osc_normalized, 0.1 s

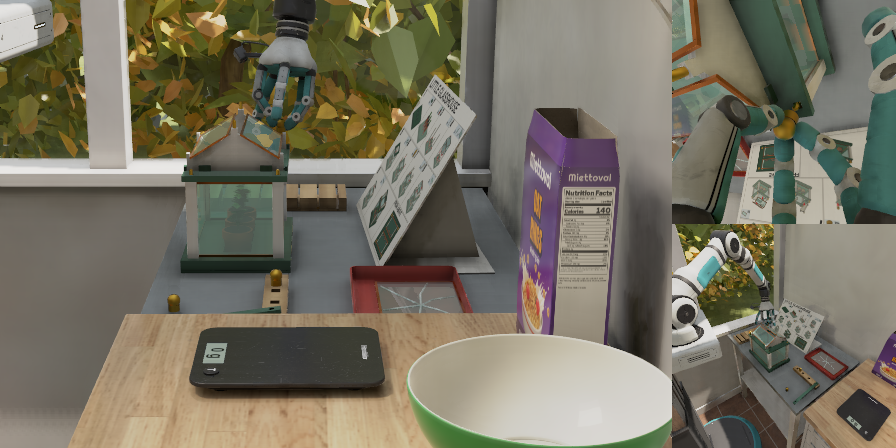R 559 255 206, -9 -33 -94, 94 29 -19, 13, tips 0 -14 145, 89 -29 145, 9 12 146, -8 12 146, -89 -29 145. Base. Camera 808 -1714 594, -7 96 -28, 100 8 1

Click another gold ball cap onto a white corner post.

[-0.001, 0.002, -0.022, 0.000, 0.000, 0.000, 0.89, 0.000, 0.000, 0.000, 0.000, 0.000, 0.000, 0.000, 0.000, 0.000, 0.000, 0.000, 0.000, 0.000, 0.000, 0.000, 0.000, 0.000, 0.000]
